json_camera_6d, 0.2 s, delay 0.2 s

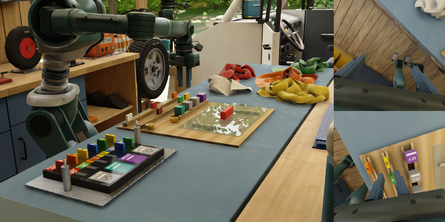R 68 -105 1568, 3 96 29, 84 14 -53, 25. L 10 -353 1894, 3 96 29, -3 29 -96, 110. Base. Camera 435, -3 -96 -29
{"right": {"position": [0.068, -0.105, 1.568], "rotation": [0.544, -0.255, 0.799, 0.838, 0.137, -0.528], "gripper": 0.025}, "left": {"position": [0.010, -0.353, 1.894], "rotation": [0.999, -0.023, -0.039, -0.031, 0.287, -0.957], "gripper": 0.110}, "base": [0.000, 0.000, 0.000]}

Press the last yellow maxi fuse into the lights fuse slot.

{"right": {"position": [0.075, -0.089, 1.590], "rotation": [0.479, -0.268, 0.836, 0.877, 0.107, -0.468], "gripper": 0.025}, "left": {"position": [0.010, -0.353, 1.894], "rotation": [0.999, -0.023, -0.039, -0.031, 0.286, -0.958], "gripper": 0.110}, "base": [0.000, 0.000, 0.000]}
